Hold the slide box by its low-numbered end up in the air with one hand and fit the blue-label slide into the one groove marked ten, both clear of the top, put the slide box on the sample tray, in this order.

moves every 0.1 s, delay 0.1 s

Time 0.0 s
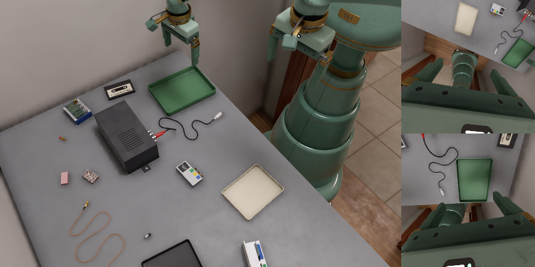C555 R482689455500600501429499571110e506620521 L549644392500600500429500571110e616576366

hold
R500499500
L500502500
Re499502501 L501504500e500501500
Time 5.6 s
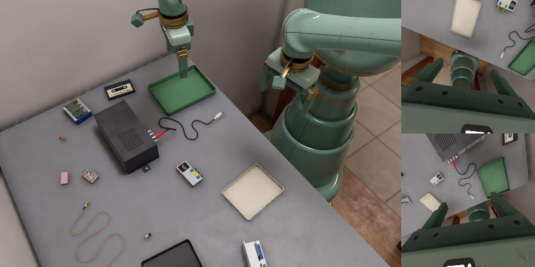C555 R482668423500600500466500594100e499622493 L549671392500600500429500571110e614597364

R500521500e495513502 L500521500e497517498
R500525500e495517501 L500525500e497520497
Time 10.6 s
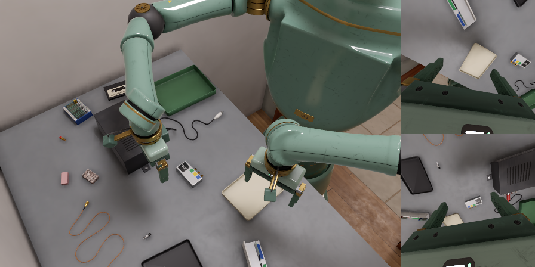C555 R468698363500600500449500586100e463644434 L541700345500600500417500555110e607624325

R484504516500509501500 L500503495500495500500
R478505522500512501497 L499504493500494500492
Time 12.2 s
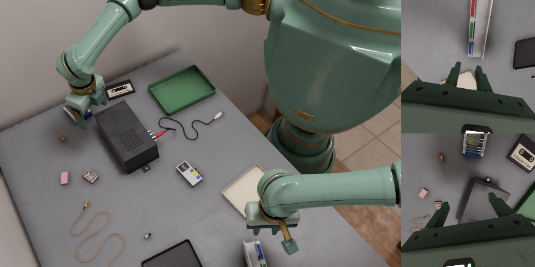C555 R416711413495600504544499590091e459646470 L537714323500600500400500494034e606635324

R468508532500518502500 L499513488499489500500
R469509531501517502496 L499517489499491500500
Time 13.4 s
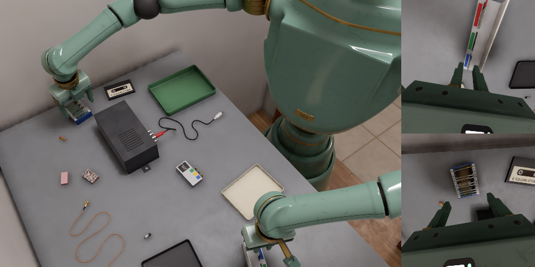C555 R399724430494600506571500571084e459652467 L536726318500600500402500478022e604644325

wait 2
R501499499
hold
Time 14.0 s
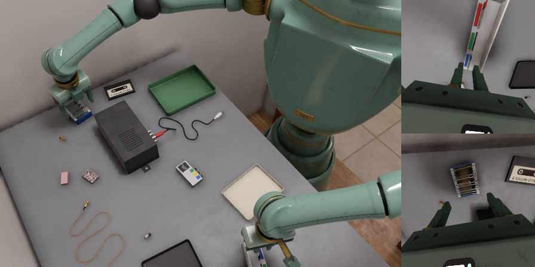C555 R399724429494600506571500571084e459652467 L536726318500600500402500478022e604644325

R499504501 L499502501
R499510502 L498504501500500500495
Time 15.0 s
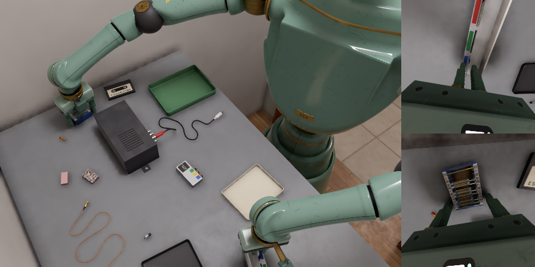C555 R398738430494600506571500570078e461659460 L535732318500600500402500479014e601648327

L501499501
R500499500500500500467 L501499501500500500486
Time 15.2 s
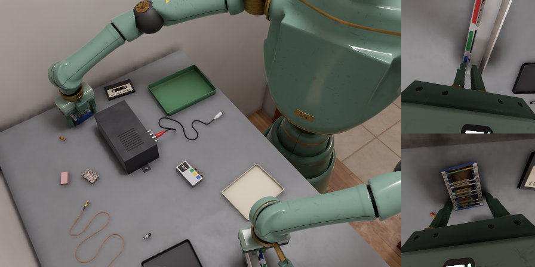C555 R398738430494600506571500570078e461659460 L535732318500600500402500479014e601648327

hold
L500500500
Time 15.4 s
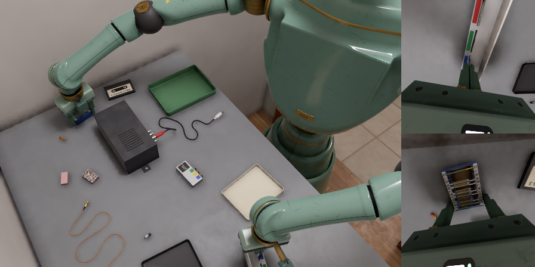C555 R398738430494600506571500570060e461659460 L535732318500600500402500479000e601648327

hold
hold
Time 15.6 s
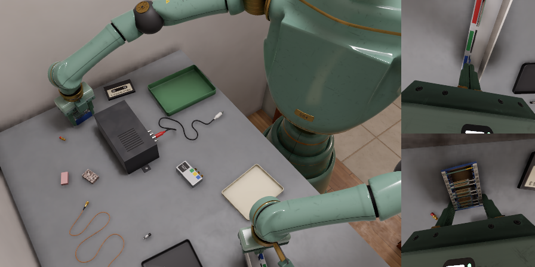C555 R398738430494600506571500570060e461659460 L535732318500600500402500479000e601648327

hold
R501493500
R500484500
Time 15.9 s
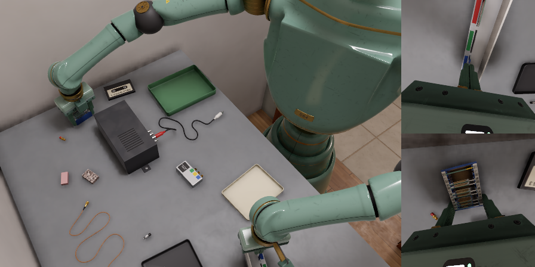C555 R398738430494600506571500570060e461659460 L535732318500600500402500479000e601648327

R500472501e497483513
R501462501e496478516
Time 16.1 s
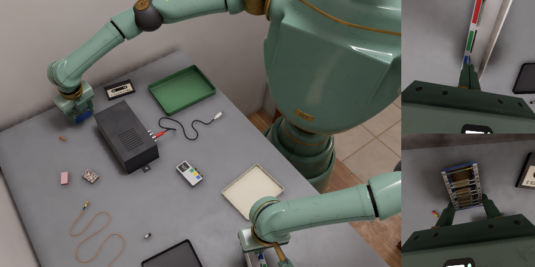C555 R398735430494600506571500570060e460658462 L535732318500600500402500479000e601648327

R501453500
R503451497500498500500
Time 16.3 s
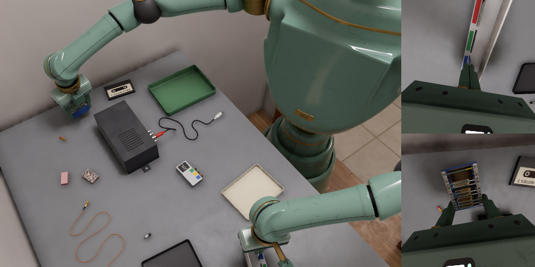C555 R398727430494600506571500570060e459653466 L535732318500600500402500479000e601648327

R513459489500492500500
R522471481500487500500
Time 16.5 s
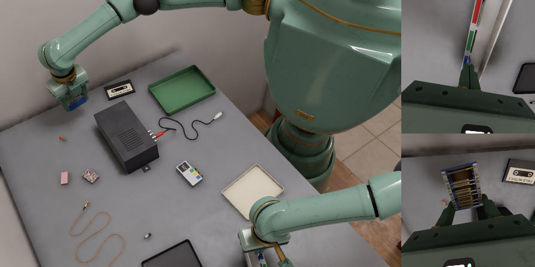C555 R398716430493600506571500571060e459648469 L535732318500600500402500479000e601648327

R527485476501484500500
R530495473501482499500
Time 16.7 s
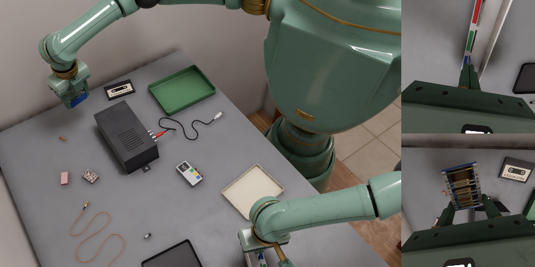C555 R403710426492600505563501577060e459646472 L535732318500600500402500479000e601648327

R531500473500481499500
R530501473500481499500
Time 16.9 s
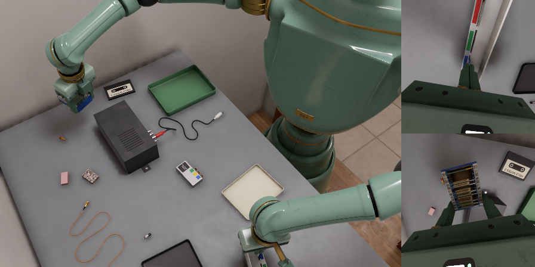C555 R409709420492600505552500585060e459646473 L535732318500600500402500479000e601648327

R530501472500482499500
R531500472500482500500
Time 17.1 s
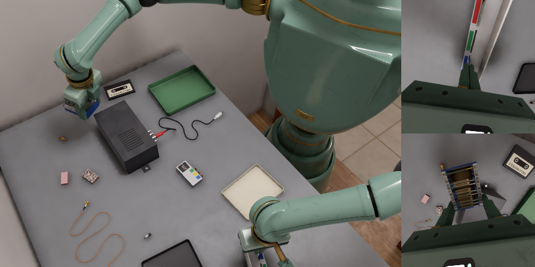C555 R416709414492600504539500592060e459646473 L535732318500600500402500479000e601648327

R531500472500481500500
R530500473500482499500
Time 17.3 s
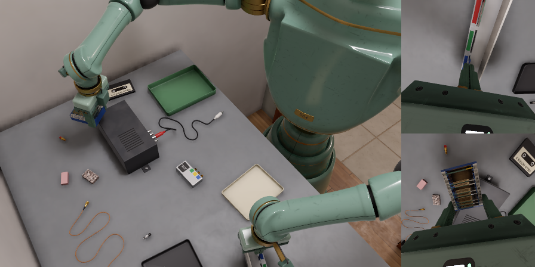C555 R423709408491600503526500597060e459646471 L535732318500600500402500479000e601648327

R530501473500482499500e499499487
R530501473500482500500
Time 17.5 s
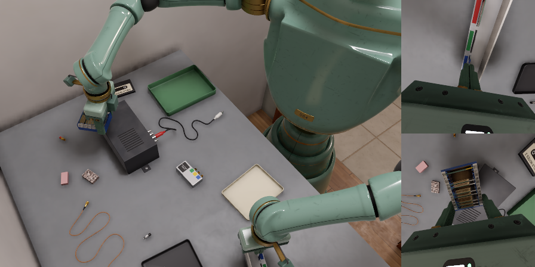C555 R429709402491600502512499599060e459647468 L535732318500600500402500479000e601648327

R531500472499482500500
R530500473500482500500
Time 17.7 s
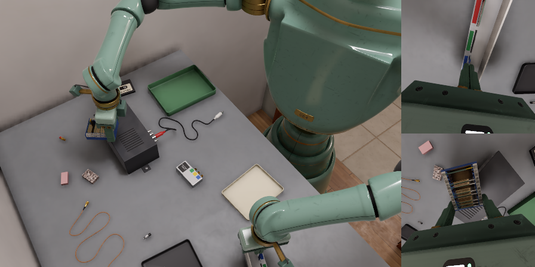C555 R436710395491600500498499600060e459647465 L535732318500600500402500479000e601648327

R530500473500482500500
R531500473500482500500
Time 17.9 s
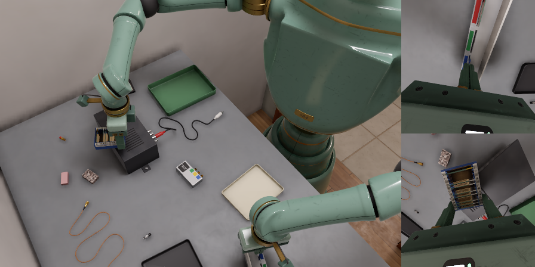C555 R443710390491600499485499599060e459648461 L535732318500600500402500479000e601648327

R530500473500482500500
R530500473500482500500
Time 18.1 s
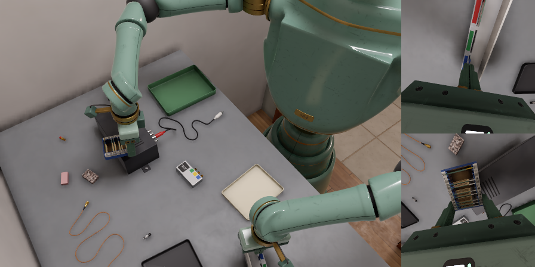C555 R449710383491600498471499596060e459648456 L535732318500600500402500479000e601648327

R531500473500482500500
R531500473499482500500
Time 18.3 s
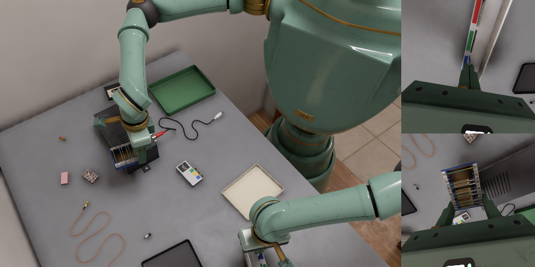C555 R456710377492600497458499591060e460649451 L535732318500600500402500479000e601648327

R530500473499482499500
R530502473500482500500
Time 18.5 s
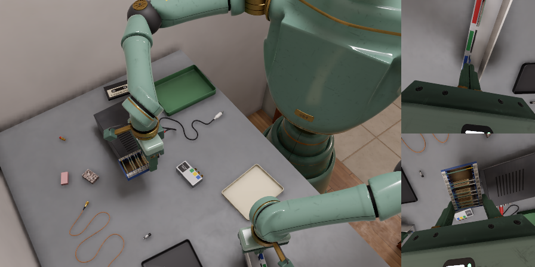C555 R463711371492600496445499584060e461650445 L535732318500600500402500479000e601648327

R528508475500483500500
R525515478500485500500
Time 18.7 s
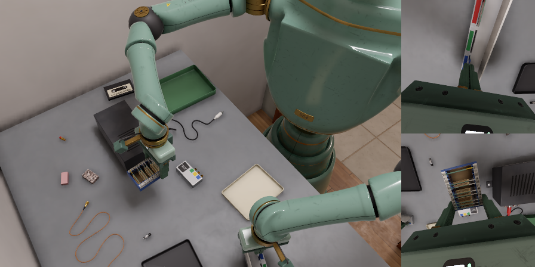C555 R469711365493600495434499575060e463651439 L535732318500600500402500479000e601648327

R516523486499490500500
R507529494499496500500
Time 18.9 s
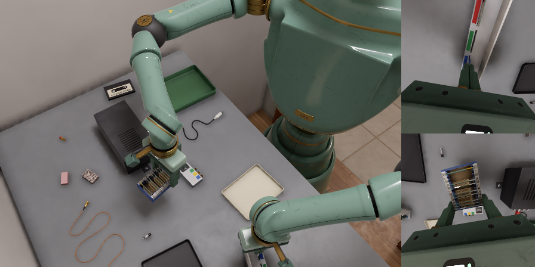C555 R475714360494600495426499567060e465654434 L535732318500600500402500479000e601648327

R502531498499499500500
R501530500
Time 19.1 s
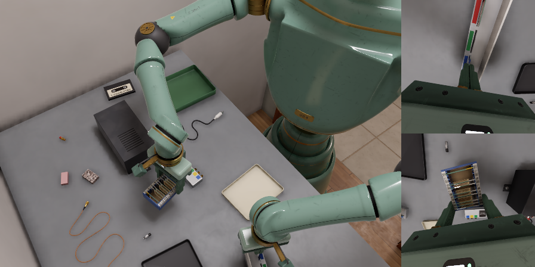C555 R477721359495600494423500564060e466658432 L535732318500600500402500479000e601648327

R500529501
R500528501
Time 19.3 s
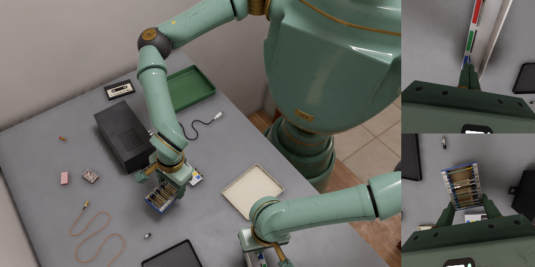C555 R477728358495600494423500564060e468661432 L535732318500600500402500479000e601648327

R500521500
R500513500
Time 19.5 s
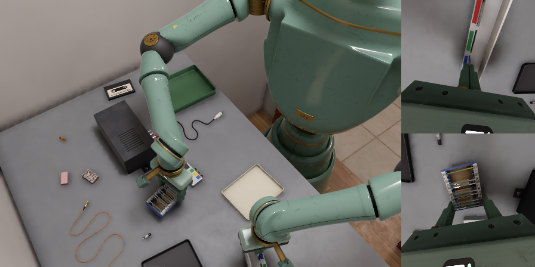C555 R477734358494600494423500564060e469665432 L535732318500600500402500479000e601648327

R500506501
R500501501
